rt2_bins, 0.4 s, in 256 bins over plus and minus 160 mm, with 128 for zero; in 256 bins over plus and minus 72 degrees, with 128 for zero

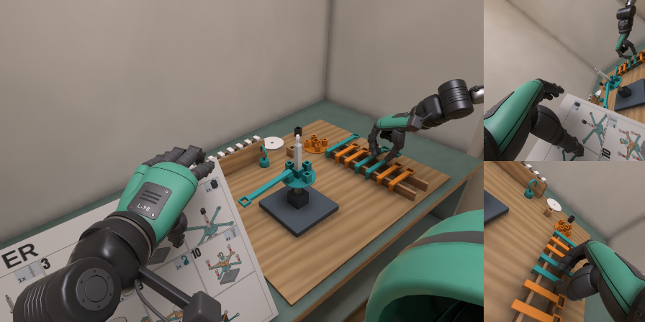R 446 -295 78, 9 0 -100, 100 2 9, 18, tips 15 30 125, 23 63 126, 6 63 125, -10 40 66, -22 39 60. L 405 250 266, 54 -39 -74, -34 70 -62, 96, tips 15 12 123, 21 -106 124, 4 -106 125, -13 -107 122, -28 -104 102. Base. Camera 75 360 565, 70 -43 -57, -57 -82 -9

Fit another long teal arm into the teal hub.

0 128 129 127 128 128 128 206 128 128 128 128 128 128 128 128 128 128 128 128 128 128 128 128 128 128 128 128 128 0 128 128 128 128 128 128 128 128 128 128 128 128 128 128 128 128 128 128
